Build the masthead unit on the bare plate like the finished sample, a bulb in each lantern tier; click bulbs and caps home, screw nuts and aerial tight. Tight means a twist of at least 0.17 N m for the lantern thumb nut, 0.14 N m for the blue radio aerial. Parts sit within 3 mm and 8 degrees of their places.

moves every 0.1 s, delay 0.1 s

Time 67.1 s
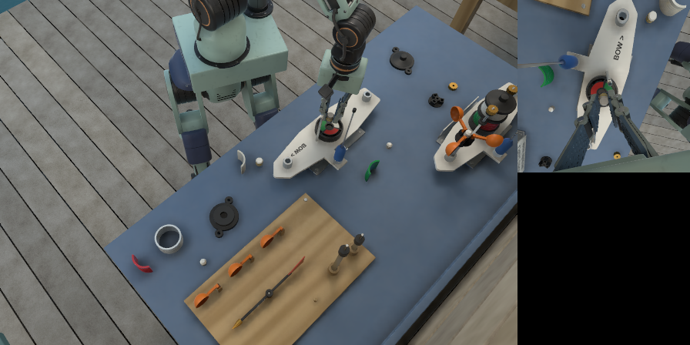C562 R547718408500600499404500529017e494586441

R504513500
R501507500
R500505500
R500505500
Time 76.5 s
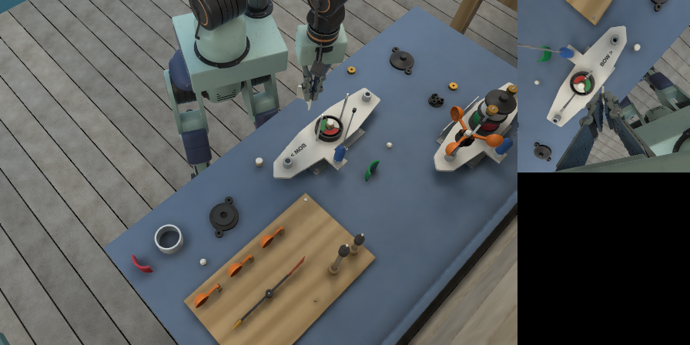C562 R535699410499600499401499488005e477583460

R540503496501493499500
R530513495500495499500
R516520497499497499500
R505524499
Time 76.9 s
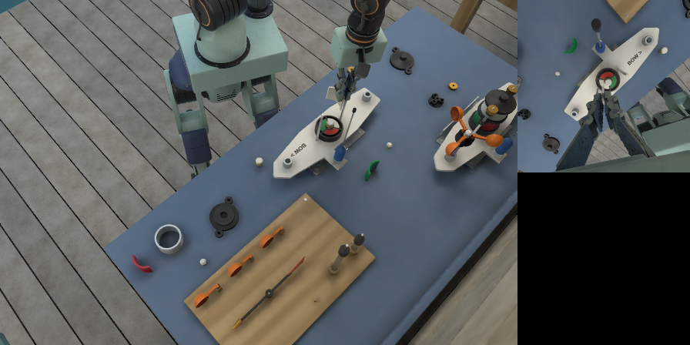C562 R554701409500600500403500477005e489585447

R500524500500500499500
R500520500
R500517500
R500513500
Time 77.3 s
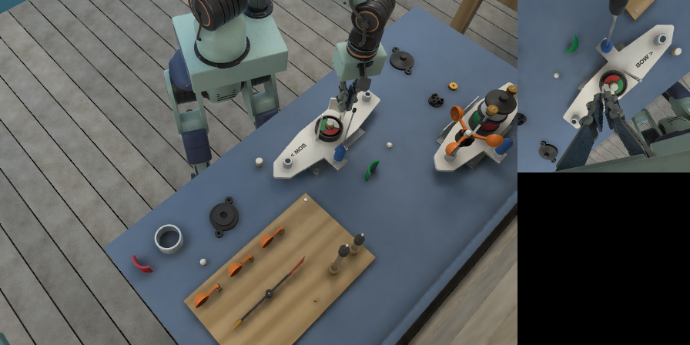C562 R554710409500600500403500477005e492586443

R499507500
hold
hold
hold
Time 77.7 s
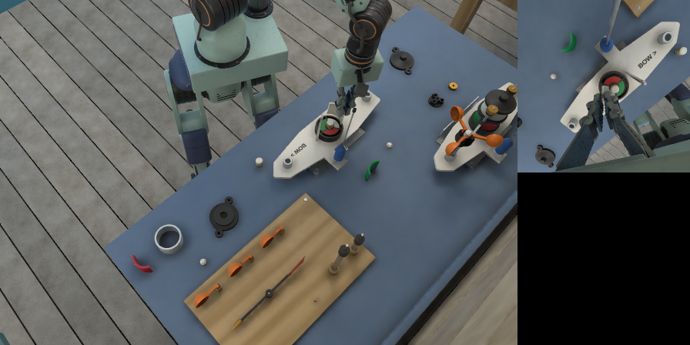C562 R554714409500600500403500477005e494586442

R502507501501500500500
R504514502502500500500
R503513501
R501508500
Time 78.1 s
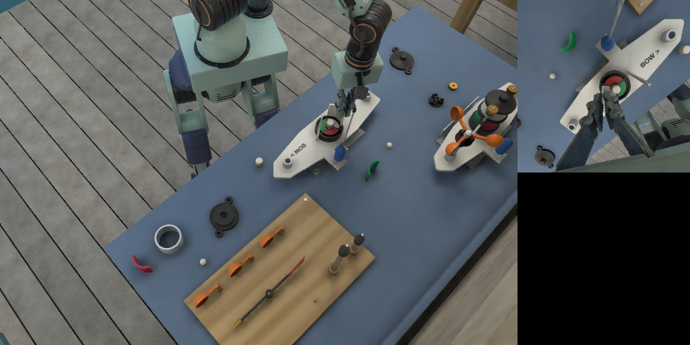C562 R555717410500600502403500477005e497588439

R500506500
R500506500
R499506501
R500505501
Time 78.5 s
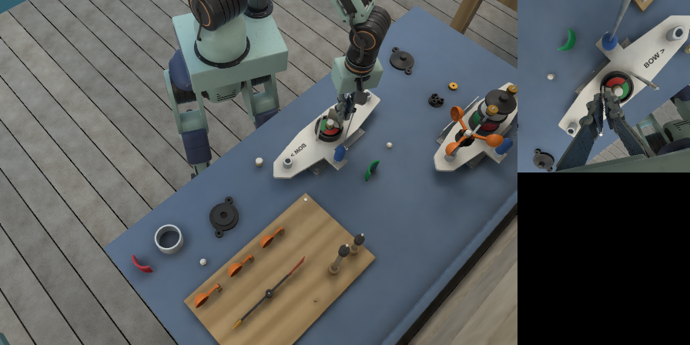C562 R555720409500600501403500477005e498588438

hold
hold
R500500500500500500510
R500500500500500500508
